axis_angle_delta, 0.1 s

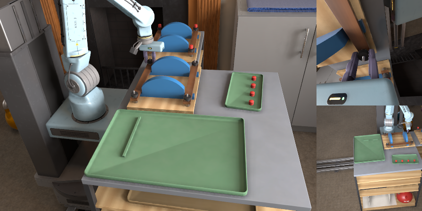R 301 179 59, 0 0 -100, -99 11 0, 25. Base. Camera 638 -971 654, -21 79 -58, 98 21 -6

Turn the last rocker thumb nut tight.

position: 0.3 0.6 0.0; rotation: 0.02 0.01 -1.00 22.0; gripper: 0.0
